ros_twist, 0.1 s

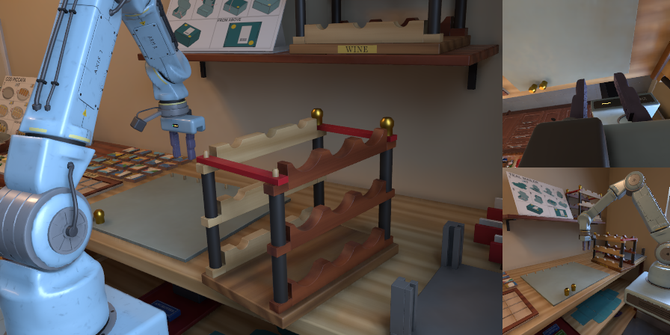R 498 173 189, 1 -1 -100, 1 -100 1, 37. Camera -258 -655 492, 74 60 -30, 61 -79 -6

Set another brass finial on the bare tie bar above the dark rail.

twist: {linear: {x: -0.094, y: 0.191, z: -0.114}, angular: {x: 0.03, y: -0.02, z: 0.00}}
gripper: {position: 0.037}
